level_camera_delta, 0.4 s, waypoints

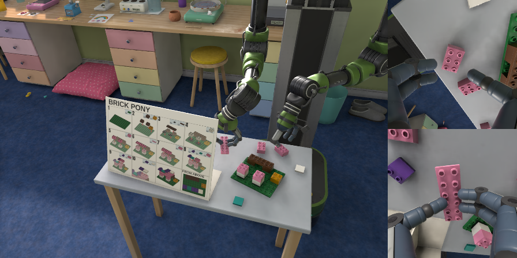R 82 798 842, 0 100 0, 100 0 -5, 15, tips 0 -16 128, 12 16 130, -12 16 130. L 309 799 839, 0 100 0, -76 0 -65, 43, tips 0 30 129, 12 -29 130, -12 -29 130. Base. Camera 848, -3 65 76, 100 5 0

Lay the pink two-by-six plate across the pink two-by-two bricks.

R540456429500446500485t500505497i500496498m500496498 L500500500500500500499t500500500i500501500m500500500 B500500500
